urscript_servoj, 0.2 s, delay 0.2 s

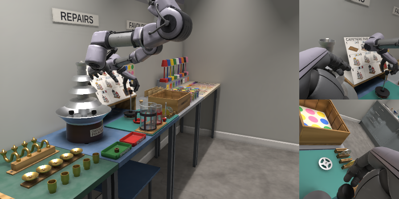R joints 9 1 64 -22 -103 141, 345 -363 203, -1 0 -100, -78 -63 0, 38, tips 15 20 124, 23 73 125, 5 73 125, -11 40 66, -27 37 59. L joints -45 6 131 69 -55 -30, 200 83 362, -6 -73 -68, -92 31 -25, 96, tips 15 11 123, 26 -103 125, 5 -104 125, -16 -104 122, -40 -101 104. Torso joints 767. Base. Camera -460 1006 513, 43 -88 -23, -90 -44 1
servoj([0.1586, 0.0111, 1.1166, -0.3866, -1.7900, 2.4678]) # right
rq_move(155) # right
set_thumb([0.015, 0.020, 0.124]) # right
set_index([0.023, 0.073, 0.125]) # right
set_middle([0.005, 0.073, 0.125]) # right
set_ring([-0.011, 0.040, 0.066]) # right
set_little([-0.027, 0.037, 0.059]) # right
servoj([-0.7855, 0.0994, 2.2885, 1.1964, -0.9545, -0.5164]) # left
rq_move(0) # left
set_thumb([0.015, 0.011, 0.123]) # left
set_index([0.026, -0.103, 0.125]) # left
set_middle([0.005, -0.104, 0.125]) # left
set_ring([-0.016, -0.104, 0.122]) # left
set_little([-0.040, -0.101, 0.104]) # left
set_torso([0.767])
set_base([0.000, 0.000, 0.0000])

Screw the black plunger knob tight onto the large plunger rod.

servoj([-0.1044, -0.0311, 1.3704, -0.6962, -1.3355, 1.7630]) # right
rq_move(157) # right
set_index([0.022, 0.073, 0.125]) # right
set_middle([0.005, 0.074, 0.125]) # right
set_little([-0.027, 0.037, 0.060]) # right
servoj([-0.7857, 0.0984, 2.2880, 1.1968, -0.9544, -0.5177]) # left
set_thumb([0.015, 0.011, 0.124]) # left
set_index([0.026, -0.104, 0.125]) # left
set_little([-0.039, -0.102, 0.104]) # left
